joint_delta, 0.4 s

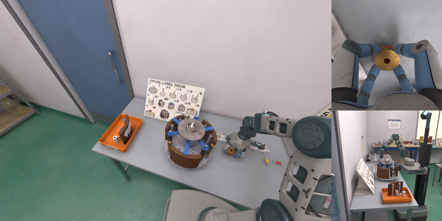R joints 67 -74 25 117 0 38 -111, 470 -110 35, 0 0 -100, -47 88 0, 46, tips 0 -32 158, 32 0 158, 0 33 158, -33 0 158. Torso joints 585. Base. Camera 18 186 739, 68 20 -71, 28 -96 0

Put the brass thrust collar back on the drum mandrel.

R498497485502506511500481t500514494i480500491m500480491r520500491 B500500500
